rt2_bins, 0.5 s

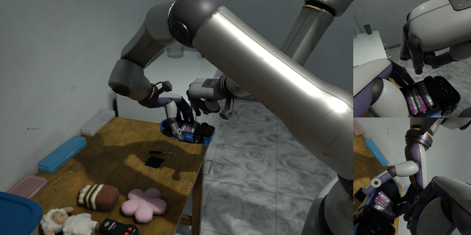R 504 151 219, 40 -30 -86, 88 40 27, 0, tips 23 48 88, 22 52 137, 6 36 99, -11 30 88. L 511 200 172, -39 -25 -89, -52 85 -1, 66, tips 17 -7 137, 26 -90 138, 6 -89 138, -15 -89 133. Camera -81 667 612, 71 -52 -47, -59 -81 0

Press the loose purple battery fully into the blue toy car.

0 128 129 123 128 128 128 255 128 128 128 128 128 128 128 128 128 128 128 128 128 128 128 128 128 128 131 127 128 128 128 128 128 128 128 128 128 128 128
